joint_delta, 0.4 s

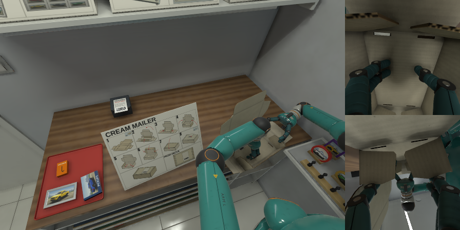R joints 65 58 -70 32 -17 110 -23, 477 -331 925, -20 95 -24, -98 -19 9, 103, tips 0 -58 149, 12 64 150, -12 61 149. L joints 94 5 -75 64 -99 79 90, 439 -171 861, 1 -11 -99, 97 22 -1, 50, tips 0 34 146, 12 -33 146, -12 -33 146. Torso joints 469. Base. Camera 175 320 1605, 62 -20 -76, -29 -96 1

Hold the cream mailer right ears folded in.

R501489497479496510502492t500504498i500493499m500495498 L495498492502489490506504t500500500i500493503m500501500 T499 B500500500
